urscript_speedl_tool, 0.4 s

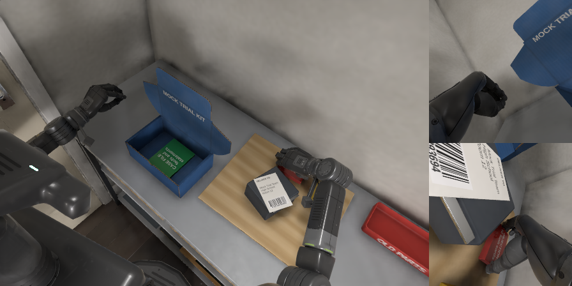R 301 830 487, 24 91 35, -81 -1 59, 89, tips 15 -6 124, 21 99 126, 4 96 125, -13 93 121, -27 95 107. L -294 722 698, 56 50 66, -33 87 -38, 0, tips 13 -43 122, 21 -51 125, 4 -51 126, -12 -51 122, -28 -53 109. Base. Camera 856, 3 81 58, 100 -4 0

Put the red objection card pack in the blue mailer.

speedl(in_tool([-0.029, 0.001, -0.061, 0.00, 0.00, 0.00]), a=5) # right
rq_move(59) # right
set_thumb([0.000, 0.000, 0.000]) # right
set_index([0.000, 0.000, 0.000]) # right
set_middle([0.000, 0.000, 0.000]) # right
set_ring([0.000, 0.000, 0.000]) # right
set_little([0.000, 0.000, 0.000]) # right
speedl(in_tool([0.000, 0.000, 0.000, 0.00, 0.00, 0.00]), a=5) # left
rq_move(255) # left
set_thumb([0.000, 0.000, 0.000]) # left
set_index([0.000, 0.000, 0.000]) # left
set_middle([0.000, 0.000, 0.000]) # left
set_ring([0.000, 0.000, 0.000]) # left
set_little([0.000, 0.000, 0.000]) # left
set_base([0.000, 0.000, 0.000])
